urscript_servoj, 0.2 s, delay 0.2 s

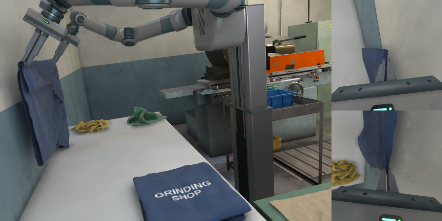R joints 75 38 -55 78 -128 80 -59, 865 -341 1296, 62 0 -79, 79 0 62, 5. L joints 89 35 -81 79 61 -71 -44, 869 247 1296, 62 0 -79, 79 0 62, 4. Torso joints 940. Base. Camera 622 1247 1287, -21 -95 -23, -96 24 -11
servoj([1.3173, 0.6671, -0.9543, 1.3656, -2.2332, 1.3922, -1.0316]) # right
rq_move(245) # right
servoj([1.5552, 0.6077, -1.4064, 1.3820, 1.0566, -1.2395, -0.7609]) # left
rq_move(248) # left
set_torso([0.940])
set_base([0.000, 0.000, 0.0000])

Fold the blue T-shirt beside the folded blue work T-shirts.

servoj([1.2045, 0.7533, -0.9630, 1.5849, -2.2286, 1.4316, -0.9012]) # right
rq_move(251) # right
servoj([1.4903, 0.7164, -1.4363, 1.5934, 1.0334, -1.2595, -0.6557]) # left
set_base([0.000, 0.000, -0.0001])
